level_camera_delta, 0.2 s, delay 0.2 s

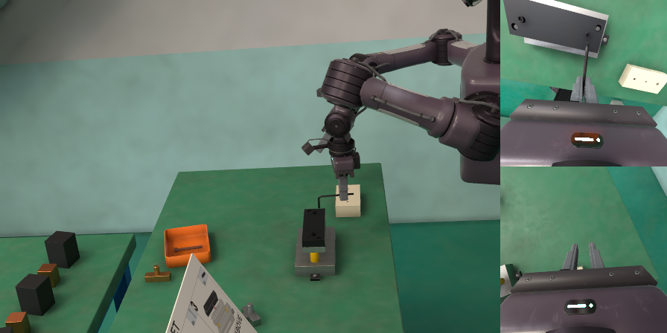R 129 897 2125, -51 83 23, 40 0 92, 21. L 160 910 1815, 0 100 0, -2 0 100, 4. Base. Camera 1053, -4 41 91, 100 9 0

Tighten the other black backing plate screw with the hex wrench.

R500500501 L492503501500500500496 B500500500
